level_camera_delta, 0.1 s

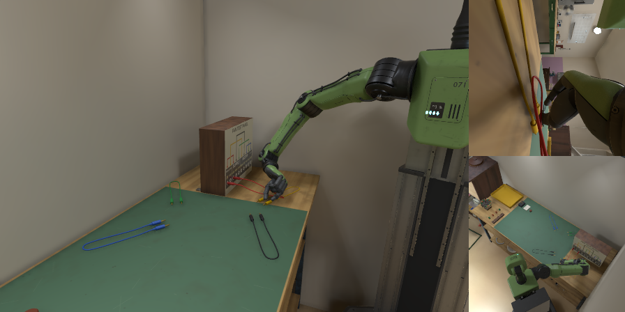R 137 453 984, -49 54 -68, 71 -21 -67, 9, tips 15 29 124, 15 64 126, 7 43 74, -10 40 66. Base. Camera 478, 0 28 96, 100 -1 0

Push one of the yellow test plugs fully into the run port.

R500513500504504503501t500500500i500500500m499500499r500500500 B500500500
